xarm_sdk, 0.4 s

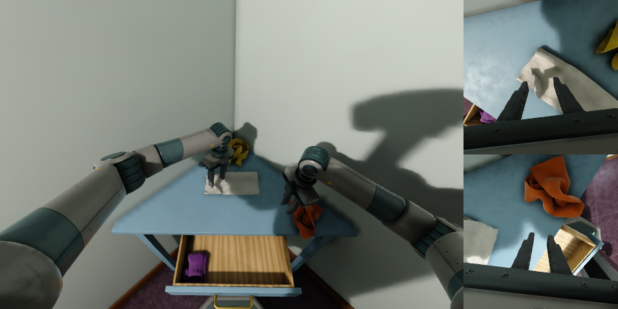R 475 -208 912, -3 8 -100, -95 -32 0, 29. L 634 66 850, -10 10 -99, 70 -70 -14, 56. Base. Head 0 49. Camera 135 -1 1597, 66 0 -75, 0 -100 0
right.set_servo_cartesian([474.7, -207.5, 911.8, -179.9, 5.0, -71.2])
right.set_gripper_position(190)
left.set_servo_cartesian([633.8, 66.3, 850.4, -172.0, 0.0, 44.9])
left.set_gripper_position(371)
base.move(0.0, 0.0, 0.0)
head.move(0.0, 48.6)

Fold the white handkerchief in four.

right.set_servo_cartesian([474.6, -207.5, 911.7, -179.9, 5.0, -71.2])
left.set_servo_cartesian([631.3, 60.6, 835.1, -170.8, 0.0, 51.5])
base.move(0.1, -0.1, 0.0)
